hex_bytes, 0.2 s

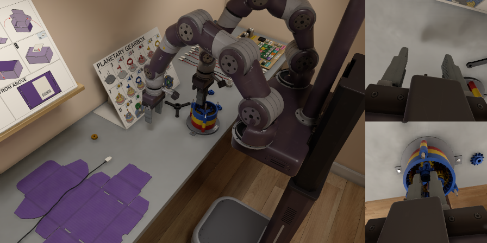R 140 827 1046, 0 100 0, 55 0 84, 15. L -55 868 982, -1 100 1, 50 0 86, 61. Base. Camera 948, 5 67 74, 100 -7 0

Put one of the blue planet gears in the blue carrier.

8008168617EB7EA7ABE908008008008008008005B2800800800
